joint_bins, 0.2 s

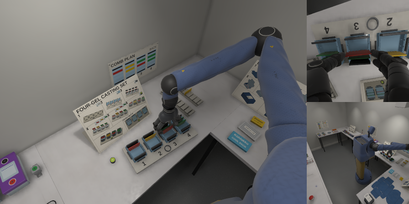R joints 105 44 -121 124 -71 -2 86, 605 -253 87, -1 -6 -100, 16 99 -7, 75, tips 0 -46 176, 15 45 179, -15 57 178. Torso joints 713. Base. Camera 196 169 1001, 51 -38 -77, -55 -83 5

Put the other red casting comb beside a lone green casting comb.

127 129 128 129 129 124 128 100 128 128 128 128 128 128 128 128 128 128 128 128 128
